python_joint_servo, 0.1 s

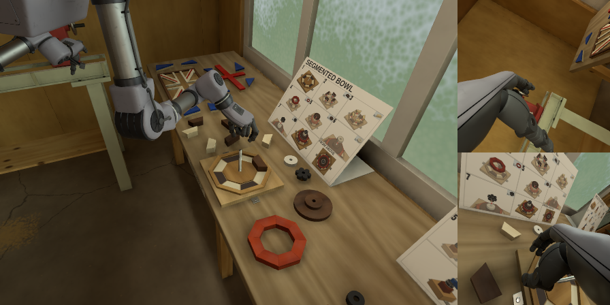R joints -15 7 95 -31 -81 95, 309 -417 858, 1 0 -100, 5 -100 0, 46, tips 15 16 124, 23 77 125, 5 78 125, -11 40 65, -27 37 59. L joints -26 18 129 143 51 -149, 398 338 1004, 37 52 -77, -87 -11 -48, 96, tips 15 12 123, 26 -105 124, 5 -106 125, -16 -106 122, -40 -102 103. Torso joints 613. Base. Camera -474 -651 1461, 72 26 -64, 34 -94 -1
right.servo_j([-0.261, 0.121, 1.661, -0.537, -1.406, 1.652])
right.gripper.move(0.046)
right.move_thumb(0.015, 0.016, 0.124)
right.move_index(0.023, 0.077, 0.125)
right.move_middle(0.005, 0.078, 0.125)
right.move_ring(-0.011, 0.040, 0.065)
right.move_little(-0.027, 0.037, 0.059)
left.servo_j([-0.450, 0.313, 2.249, 2.489, 0.895, -2.600])
left.gripper.move(0.096)
left.move_thumb(0.015, 0.012, 0.123)
left.move_index(0.026, -0.105, 0.124)
left.move_middle(0.005, -0.106, 0.125)
left.move_ring(-0.016, -0.106, 0.122)
left.move_little(-0.040, -0.102, 0.103)
torso.move(0.613)
base.move(0.000, 0.000, 0.000)

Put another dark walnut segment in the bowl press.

right.servo_j([-0.051, -0.010, 1.488, -0.627, -1.635, 1.882])
right.move_middle(0.005, 0.077, 0.125)
right.move_ring(-0.012, 0.040, 0.066)
right.move_little(-0.027, 0.038, 0.059)
left.servo_j([-0.452, 0.313, 2.249, 2.491, 0.894, -2.599])
